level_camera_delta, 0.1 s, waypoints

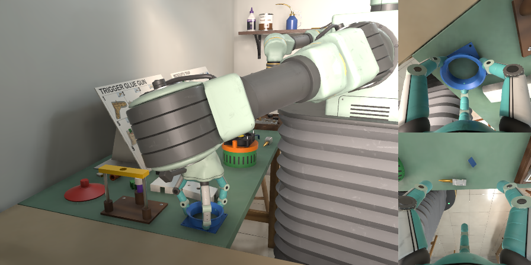R 275 255 1208, 0 100 1, 80 0 60, 131, tips 0 -73 146, 63 37 147, -64 36 147. L -1 365 643, 1 100 0, -92 1 40, 65, tips 0 38 146, 36 -21 147, -36 -21 146. Base. Camera 385, -1 27 96, 100 3 0

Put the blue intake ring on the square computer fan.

R500500500500500500501t500500500i500501500m500501500 L500485500500500500485t500486496i478512493m522512493 B500500500
